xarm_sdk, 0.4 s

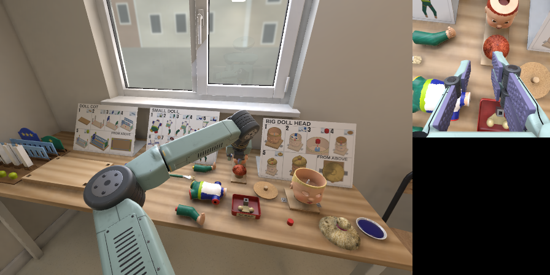R 826 118 172, 52 15 -84, 28 -96 0, 30. Base. Head 20 28. Camera 241 31 575, 83 30 -47, 34 -94 0
arm.set_servo_cartesian([826.0, 117.9, 172.4, -179.9, -33.1, 16.0])
arm.set_gripper_position(213)
base.move(0.0, 0.0, 0.0)
head.move(20.1, 28.0)

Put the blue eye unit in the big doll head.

arm.set_servo_cartesian([826.3, 118.3, 171.6, -180.0, -33.1, 16.0])
base.move(33.0, 76.0, -4.4)
head.move(20.0, 28.0)
